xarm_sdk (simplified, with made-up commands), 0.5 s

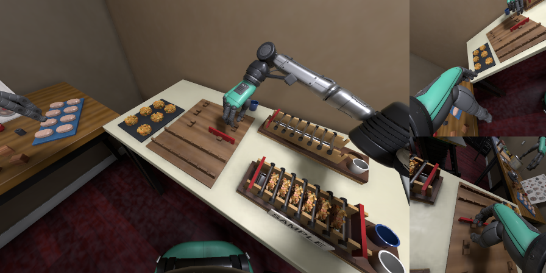R 524 -128 87, 0 -1 -100, -52 85 -1, 22, tips 15 28 124, 23 65 125, 6 65 125, -10 40 66, -21 39 59. L 346 394 220, 0 0 -100, -90 43 0, 96, tips 15 12 123, 21 -106 124, 4 -106 125, -13 -107 122, -28 -104 102. Base. Camera 143 -3 423, 67 -2 -74, -3 -100 0
right.set_servo_cartesian([524.1, -128.3, 86.8, -179.3, -0.3, -148.6])
right.set_gripper_position(194)
right.move_thumb(14.6, 28.1, 124.4)
right.move_index(23.4, 65.1, 125.2)
right.move_middle(6.0, 65.0, 125.3)
right.move_ring(-10.0, 40.3, 66.0)
right.move_little(-21.2, 39.3, 59.1)
left.set_servo_cartesian([346.3, 394.3, 220.4, -179.9, -0.2, -115.7])
left.set_gripper_position(850)
left.move_thumb(15.1, 12.0, 123.1)
left.move_index(21.1, -105.7, 124.2)
left.move_middle(4.0, -106.2, 125.3)
left.move_ring(-12.5, -106.9, 121.5)
left.move_little(-28.1, -104.4, 102.2)
base.move(0.0, 0.0, 0.0)

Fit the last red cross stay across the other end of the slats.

right.set_servo_cartesian([511.9, -83.7, 67.4, -179.5, -0.3, -129.4])
right.move_thumb(14.8, 28.0, 124.4)
right.move_middle(6.0, 64.9, 125.3)
right.move_ring(-10.1, 40.4, 65.5)
right.move_little(-20.8, 39.4, 59.3)
left.set_servo_cartesian([346.3, 394.4, 220.3, -179.9, -0.3, -115.7])
base.move(0.0, -0.1, 0.0)
